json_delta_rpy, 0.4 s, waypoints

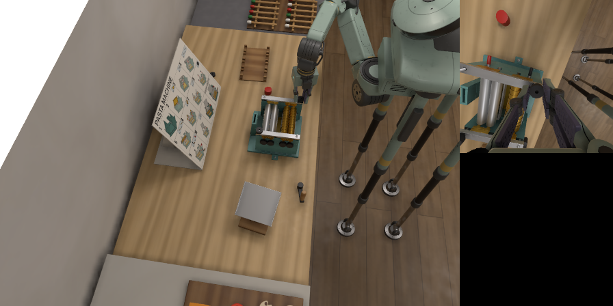R 484 55 147, 0 0 -100, -96 -27 0, 23. Base. Camera 561 1107 1387, 10 -52 -85, -99 -16 -2

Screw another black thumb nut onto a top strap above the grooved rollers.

{"arm": {"rotation": {"roll": 0.2, "pitch": -0.2, "yaw": -11.0}, "grip": 0.32}, "base": {"forward": 0.1, "left": 0.2, "turn_left": 0.0}}
